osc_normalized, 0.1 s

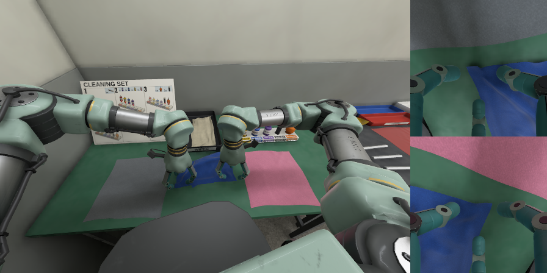R 356 -215 35, -12 -7 -99, -89 44 7, 53, tips 0 -35 146, 30 17 147, -29 17 147. L 388 -9 35, -8 12 -99, 99 9 -7, 52, tips 0 34 147, 30 -17 146, -29 -17 147. Base. Head -17 43. Camera 105 -26 507, 70 -22 -68, -30 -96 0

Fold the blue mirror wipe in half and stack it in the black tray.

[-0.002, 0.004, -0.026, 0.000, 0.001, -0.012, 0.26, 0.000, 0.000, 0.000, 0.000, 0.000, 0.000, 0.000, 0.000, 0.000, 0.004, 0.000, -0.027, 0.000, 0.000, 0.000, 0.27, 0.000, 0.000, 0.000, 0.000, 0.000, 0.000, 0.000, 0.000, 0.000, 0.000, 0.000, 0.000, 0.000, 0.000]
